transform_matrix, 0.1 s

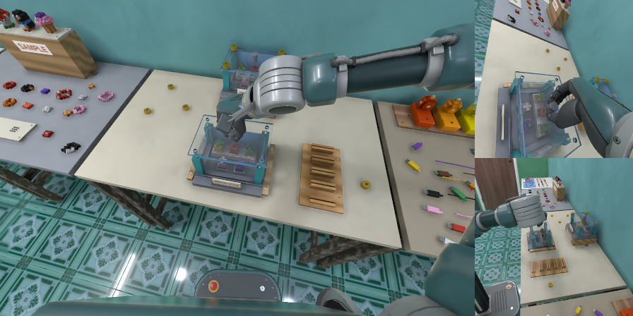R 453 26 148, 0 1 -100, 72 69 1, 11, tips 15 33 124, 24 59 125, 6 59 125, -10 43 56, -22 42 51. Base. Head 2 57. Camera 124 0 542, 55 2 -84, 4 -100 0
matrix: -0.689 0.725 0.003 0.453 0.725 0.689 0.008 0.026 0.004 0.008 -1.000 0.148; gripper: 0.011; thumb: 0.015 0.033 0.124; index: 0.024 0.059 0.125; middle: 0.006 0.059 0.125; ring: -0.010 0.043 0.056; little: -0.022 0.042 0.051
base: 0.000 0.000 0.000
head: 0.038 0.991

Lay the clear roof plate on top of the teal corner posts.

matrix: -0.689 0.725 0.011 0.452 0.725 0.689 0.010 0.026 -0.001 0.015 -1.000 0.146; gripper: 0.000; thumb: 0.016 0.046 0.120; index: 0.022 0.053 0.123; middle: 0.006 0.052 0.122; little: -0.021 0.041 0.052
head: 0.036 0.991
